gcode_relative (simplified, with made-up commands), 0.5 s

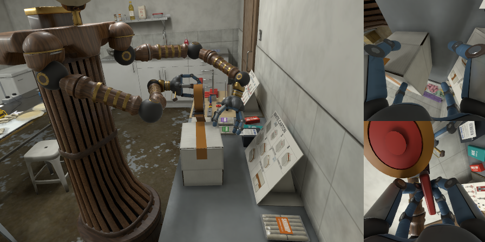R 515 367 1134, 93 36 -2, -35 90 -26, 10, tips 0 -15 174, 29 3 180, 23 15 171, -9 -3 170. L 710 243 943, -17 -52 -84, 38 75 -54, 160, tips 0 90 179, 90 0 179, 1 -90 178, -90 0 179. Base. Camera 1046 -855 1544, -44 79 -43, 89 45 -7

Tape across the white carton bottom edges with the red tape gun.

T1 G91 G1 X33.2 Y-98.1 Z69.5 A24.6 B8.8 C3.4 S0.5
T1 M100 (index) 0.0 0.8 -1.0
T2 G91 G1 X-0.2 Y0.3 Z0.0 A0.0 B0.0 C0.0 S145.0
T2 M100 (middle) -0.3 1.0 0.8
